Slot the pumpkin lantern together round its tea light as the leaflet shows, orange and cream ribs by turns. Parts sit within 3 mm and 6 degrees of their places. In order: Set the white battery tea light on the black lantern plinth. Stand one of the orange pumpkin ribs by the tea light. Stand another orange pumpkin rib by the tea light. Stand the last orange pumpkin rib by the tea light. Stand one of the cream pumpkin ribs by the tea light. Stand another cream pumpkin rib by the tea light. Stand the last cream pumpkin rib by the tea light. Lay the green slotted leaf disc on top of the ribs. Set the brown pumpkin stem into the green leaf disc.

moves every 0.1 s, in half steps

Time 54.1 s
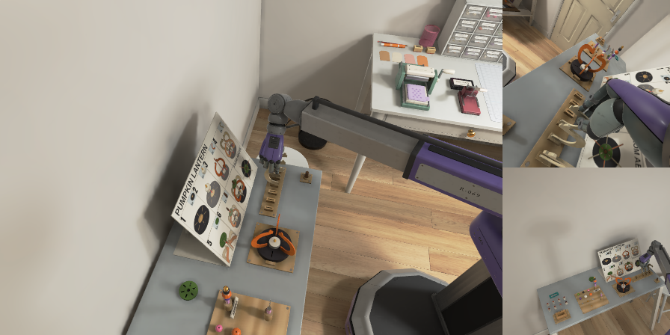C551 R523741442500600500478500402006t515537622i524558622m506557623r491531578l482532570e545687455

Rt500504500i500495499m500495500
Rt500504500m500495500
Rt500501500i499499500m500499500
R502500499t501507497i499498500m499497498r500500498l500500499
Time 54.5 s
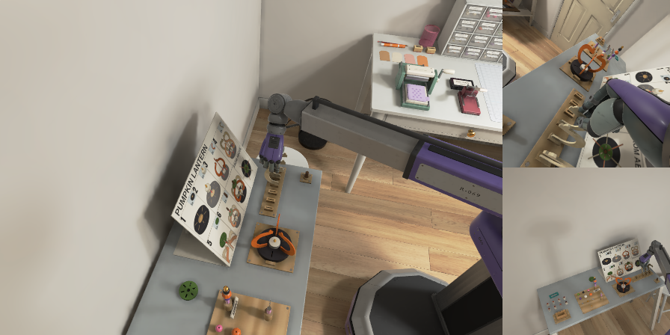C551 R523741442500600500478500402001t515539623i524555621m507554624r491531578l482532570e545687455

Rt501513494i499496499m499494496r500499496l501499497
Rt502515493i499494498m499492496l502499496
Rr500499496l502499496
Rt501514494i498493498m500491496r500499496l502500496
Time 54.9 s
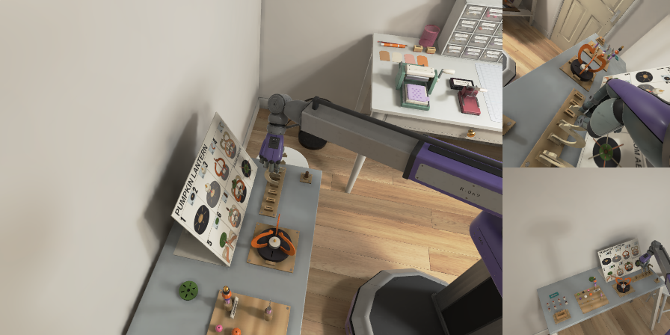C551 R523741442500600500478500402000t515541621i524554621m506554623r492530574l483531565e545688454

Rr500499496l501499496
R502496499t501513495i499494498m499492496r500499496l501499496
R502486499t501511496i499496499m499493497r500499496l500499496
R502472499t501510496m499494497r500499496
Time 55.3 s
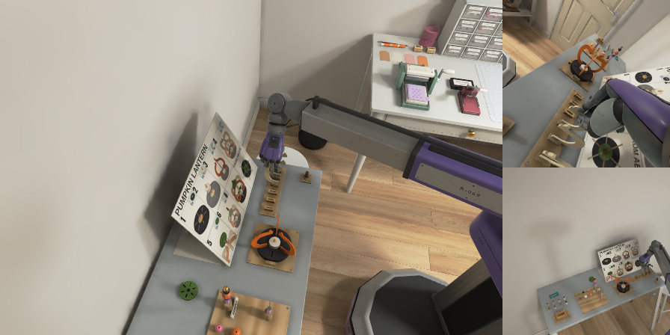C551 R523739442500600500478500402000t515540622i523554621m507553623r492529570l484530560e545687454

R502462499501510502500t501510496i499497499r500499496
R504460495501522502500t501509497m499495498r500499496l500501499
R505464490500532500500i500498499r500500496
R507470481498538501500t500508497l500501499
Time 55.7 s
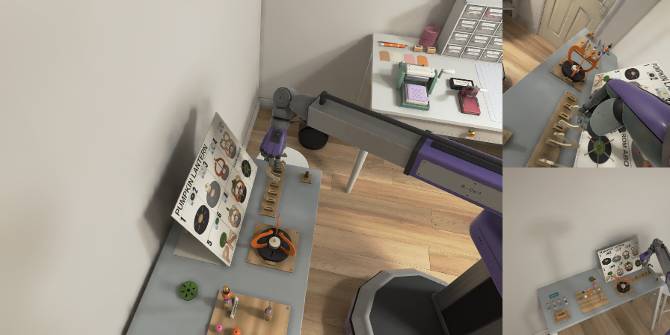C551 R523732441500600500463500407000t515540622i524554621m506553623r492528566l483531557e549681453

R507476477498540501500
R509482473500542500500r500501498l501500501
R511484468500542500500
R513486464501540502500m500496498
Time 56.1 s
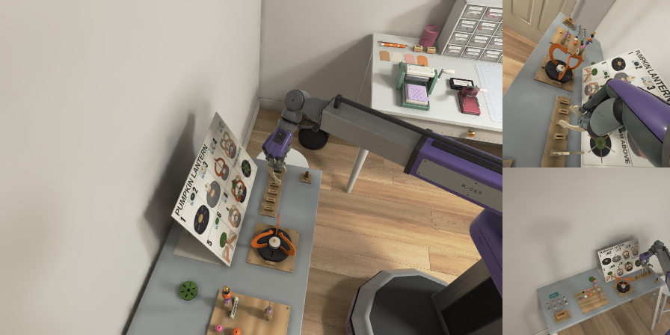C551 R524729436500600500441500419000t515540622i524554621m506553623r492529566l483531557e557678445

R513488459501540502500
R513490459500542500500
R511492458500542500500
R512492455500542500500
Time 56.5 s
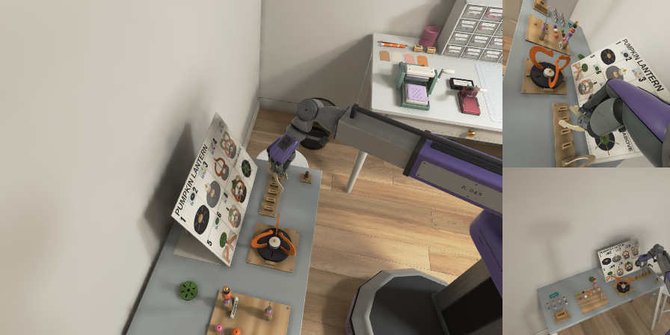C551 R527728427500600500419500442000t515540622i524554621m507554623r492529566l484531557e566676434

R512494450501540502500
R512496450501540502500
R512498450499540503500
R511498449498542501500
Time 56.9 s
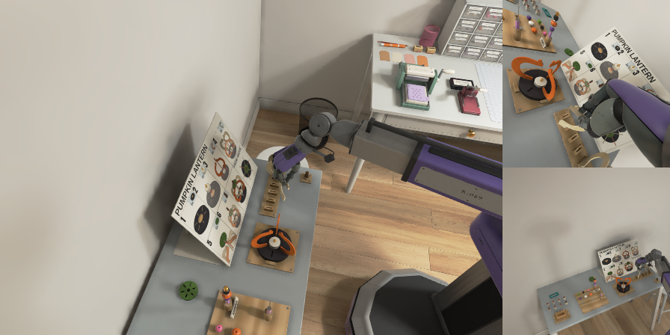C551 R528727419500600500407500463000t515540622i524554621m507554623r492529566l484531557e574675419

R511500449500542500500
R509502450500542500500
R510502452501540502500
R508502453500540500500
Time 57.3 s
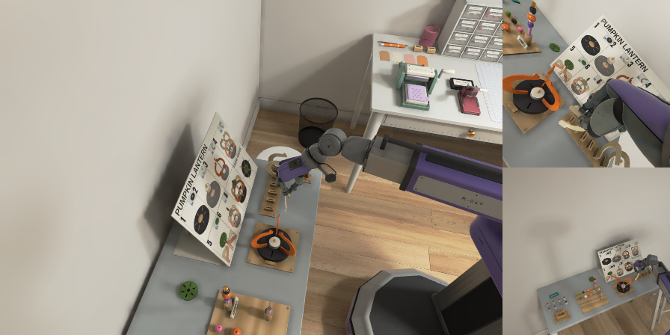C551 R530728409500600500400500491000t515540622i524554621m507554623r492529566l484531557e580676404

R507502451500542500500
R505504455500542500500
R504504457501540502500
R503504458500540500500t500507497i500499499m499495497l500500502
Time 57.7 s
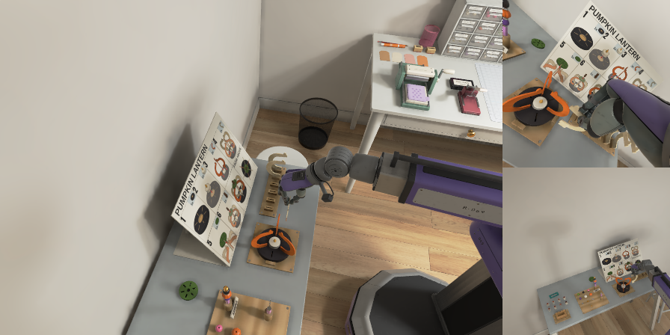C551 R531729400500600500402500519000t515540622i524554621m507554623r492529566l484531557e583676389

R503504458500540500500
R502506461500542500500
R501506464500542500500
R501506467500542500500
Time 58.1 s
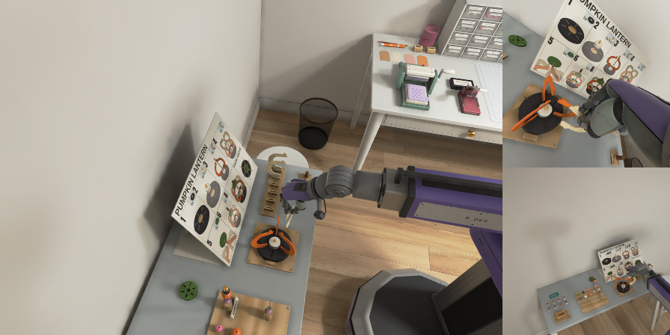C551 R532730392500600500413500549000t515540622i524555621m506553622r492529566l483531558e582677377

R500504469500542500500
R499504472500542500500
R499504475500542500500
R498504478500542500500
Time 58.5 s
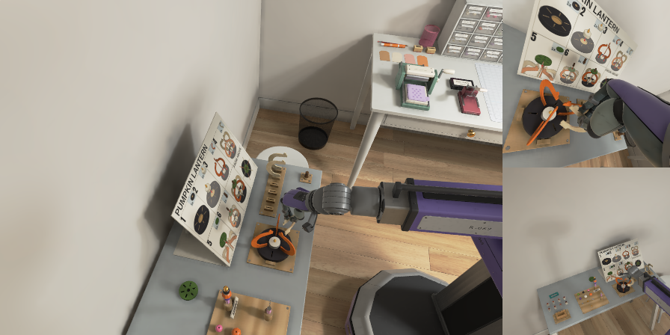C551 R531731386500600500430499571000t515540622i524555621m506553622r492529566l483531558e579678366

R498504482500542500500
R498504485500540500500
R497502488500540500500
R498502492500540500500
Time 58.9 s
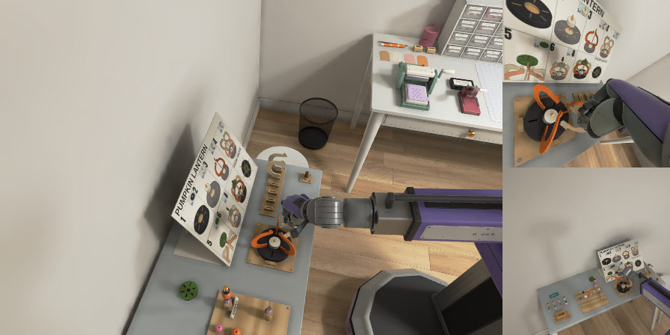C551 R531732383499600500452499588000t515540622i524555621m506553622r492529566l483531558e573679359

R499504494500538500500
R501508497499534498500
R501506497499522498500
hold
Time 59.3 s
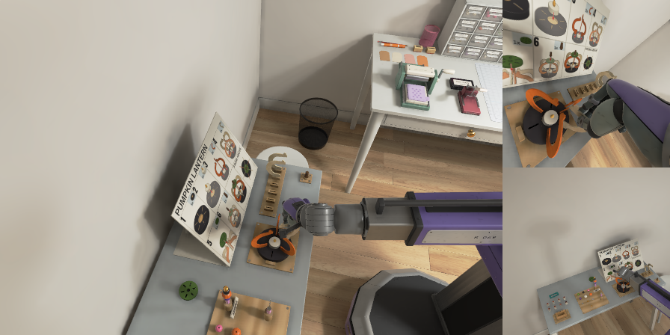C551 R531733382500600500470500595000t515540622i524555621m506553622r492529566l483531558e568680356

hold
R501498502
hold
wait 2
R502500503i499498499m500496498
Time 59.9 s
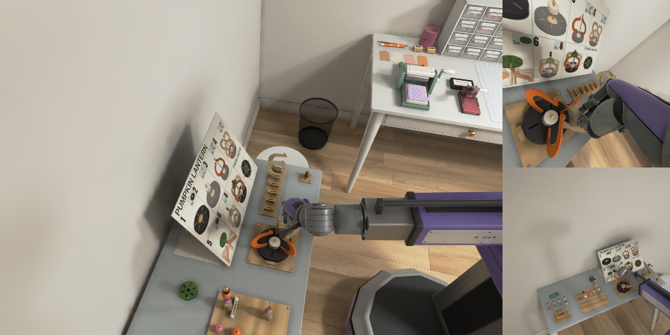C551 R531733382500600500470500596000t515540622i524555621m506553622r492529566l483531558e567680356

hold
hold
hold
R500504500502490499500
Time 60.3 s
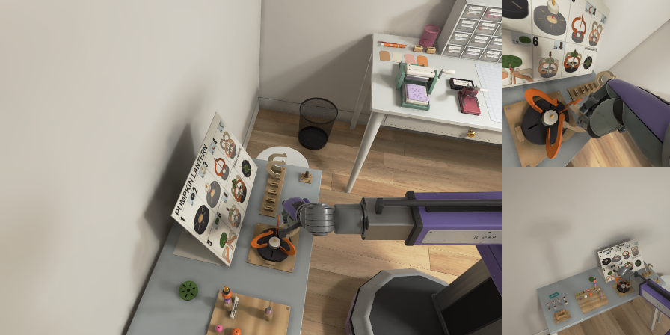C551 R531733383500600500470500595000t515540622i524555621m507553622r492529566l483531558e567680356

R500508500502484499500
R501508502503486501500
R501506502
R501506502500498500500
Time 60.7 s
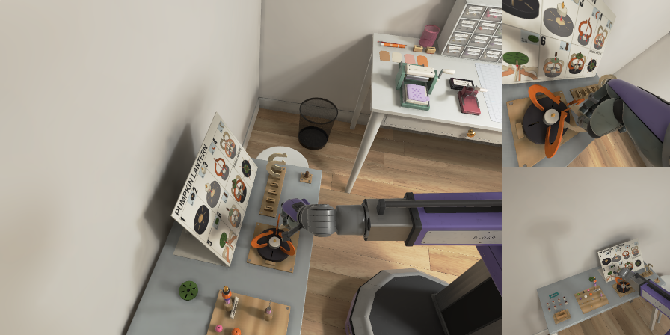C551 R530735383500600502463499593000t515540622i524555621m507553622r492529566l483531558e569682356

R501506502
R503508501
R503508501
hold
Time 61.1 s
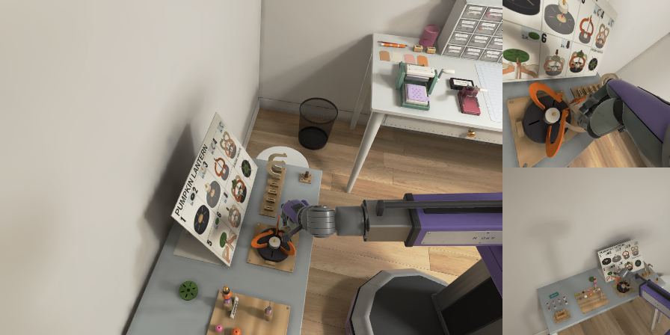C551 R531737383501600501463499593000t515540622i524555621m507553622r492529566l483531558e569683356

R501502502
hold
hold
hold
R500504500
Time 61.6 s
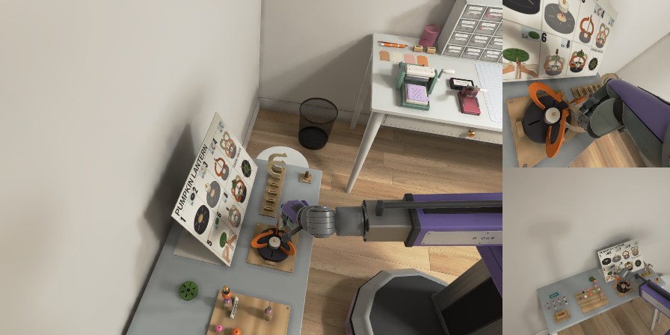C551 R531737383500600501463499593000t515540622i524555621m507553622r492529566l483531558e569684357

R500508500
R500512500
R503510501
hold
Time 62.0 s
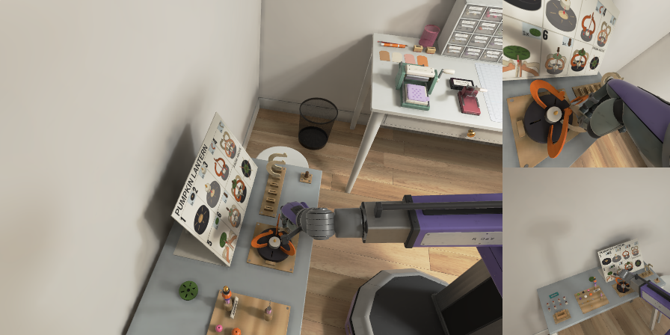C551 R531740383500600501463499593000t515540622i524555621m507553622r492529566l483531558e569686356

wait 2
R501500502t500503499i500498500m499498499r500500499l500500501
Rt500501500i500499500m500499500r500500501l500500501
Rt500499500i500501500m500501500r499500500l501500500
Ri500501500r500500499l501500500
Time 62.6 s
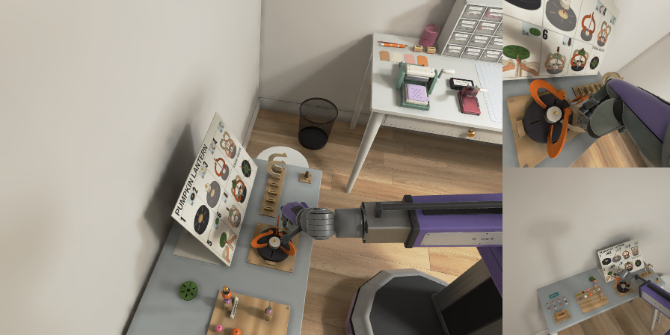C551 R531740383500600501463499593001t515539622i524556621m507554623r492529566l483531558e569686357

Rt500499499i500503500m500501499r500500499
R501496502t500499500i500502500m500502500
R500472504500506500500t500496500i500503500m500503500
R500444512500512500500t500496500i500503500m500504500r500500502l500500502
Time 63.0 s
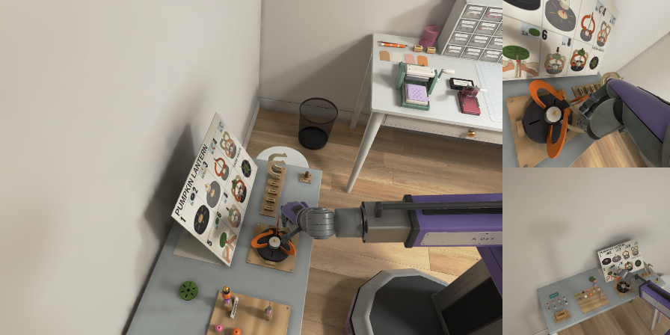C551 R531738383501600501464499593005t515537622i524558622m507556623r492529566l483531558e569685357

R496428535498522501500t500496500i500505501m500506500r499501506l500499505
R493430561498532501500i500505501r499501507l500501508
R490448586500536500500r499501506l500501505
R489466601500532500500r500501506l500501503
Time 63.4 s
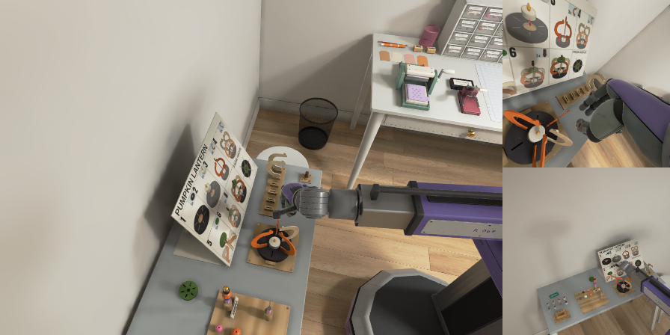C551 R529726391500600500479500598014t515534621i524563622m507562623r492530573l483531564e563674364

R490482610500530500500i500500501r500501503l500501502
R491492611501528502500i500499500r500501503l500501506
R491500611503526501500t500499500i500498500
R491506611502524499500
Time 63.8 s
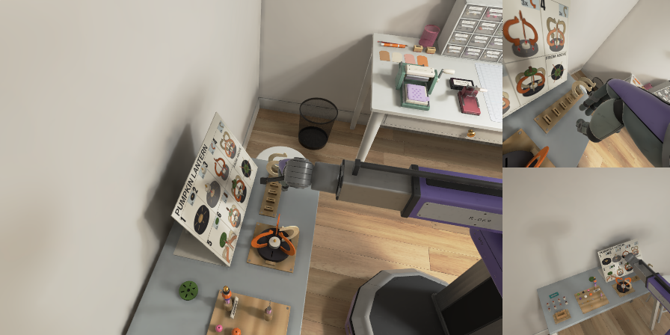C551 R527723415500600500501500600015t515533622i524563623m507562623r491531578l482532569e555672381

R493512610500524500500
R493516610501524502500
R495524609501522502500
R494530605503518501500
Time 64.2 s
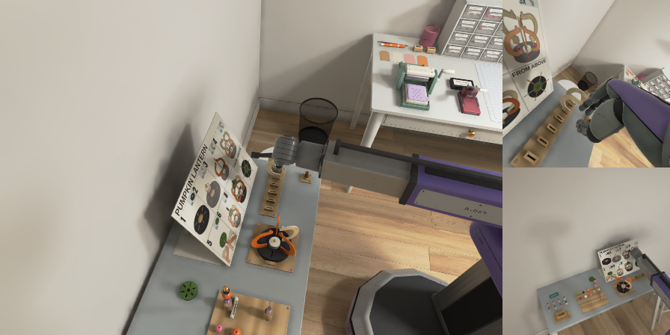C551 R525727436500600500517500599015t515532622i524562623m507562623r491531579l482532570e548675400

R495546588
R496556566503504501500
R500558535
R501546513
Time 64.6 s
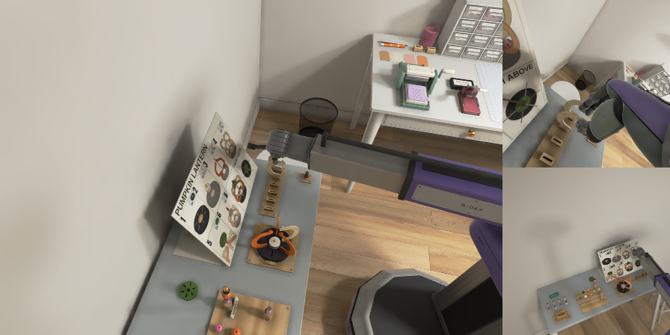C551 R524736450500600500522500598015t515532622i524562623m507562623r491531579l482532570e544684412

R503526501500500500500
hold
hold
hold
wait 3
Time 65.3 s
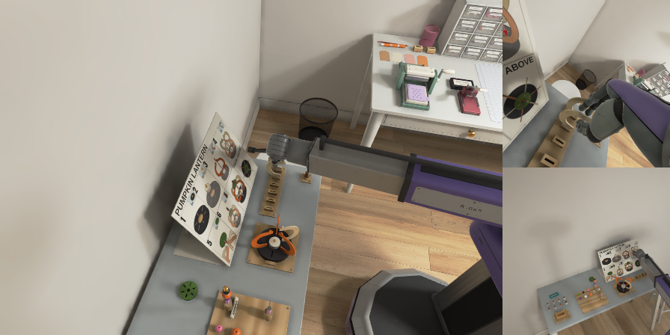C551 R524741451500600500522500598015t515532622i524562623m507562623r491531579l482532570e544687412

R501498497
hold
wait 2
R503498501t500501500i500499500m500499500
R504498502t500504500i500496499m500496500
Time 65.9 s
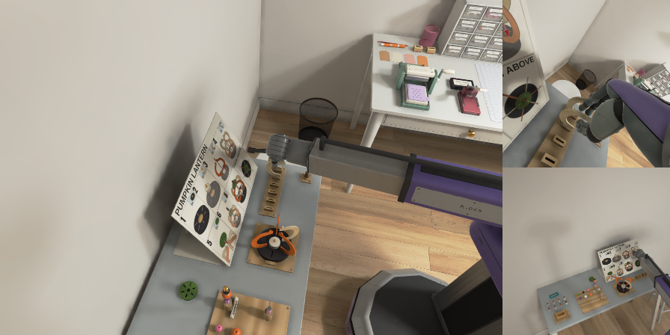C551 R524741450500600500522500598015t515532622i524562623m507562623r491531579l482532570e544687412

hold
Rt500504500m500496500
Rt500503500m500496500
Rt500503500i500501500m500496500
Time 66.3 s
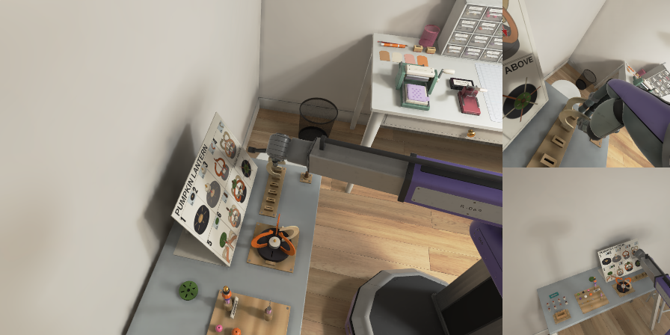C551 R524741451500600500522500598006t515537622i524558622m507558623r491531579l482532570e544687412

Rt500503500m500495500
Rt500503500m500495500
Rt500499500m499500500
Rt500504498i500503501m499498499r500500499l500501500
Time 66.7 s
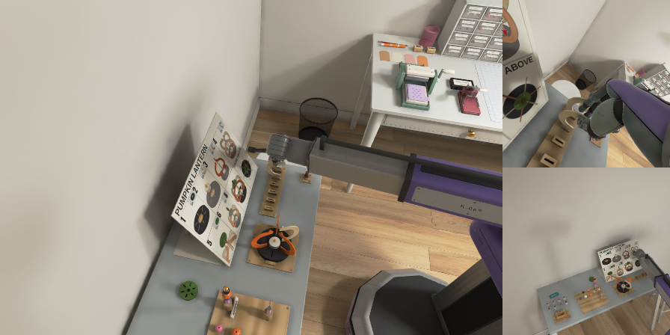C551 R524740451500600500522500598003t515538622i524559622m507554623r491531579l482532570e544687412

Rt501511496i499500500m499495497r500499496l501500498
Rt502515494i499497499m499492496l501499496
Rr500499496
Rt501511495i500497499m499491495r500499496l501499496
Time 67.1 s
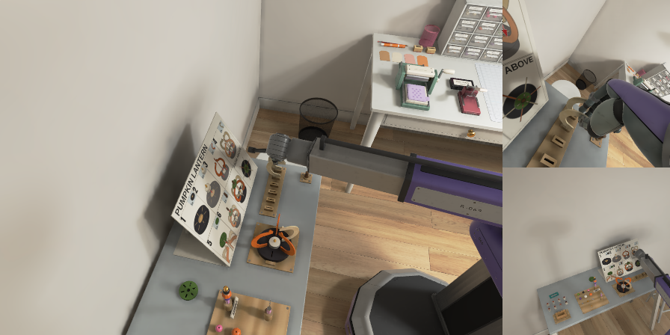C551 R524741451500600500522500598000t515542621i523557621m506555623r492530575l483531566e544687412

Rm500490495r500499496l501500496
Rr500499496l501500496
Rr500499496l501500496
Rr500499496l501500496
